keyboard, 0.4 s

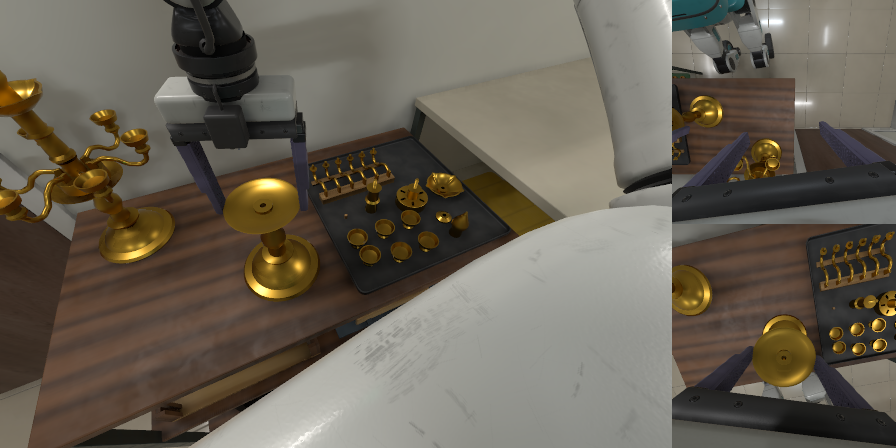R -108 286 269, -1 100 -1, 100 1 6, 110. L -422 152 109, 0 100 0, -85 0 -53, 128. Base. Head -32 52. Camera 476, 0 78 62, 100 0 0

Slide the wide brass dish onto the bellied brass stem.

R> f6 w1 x10
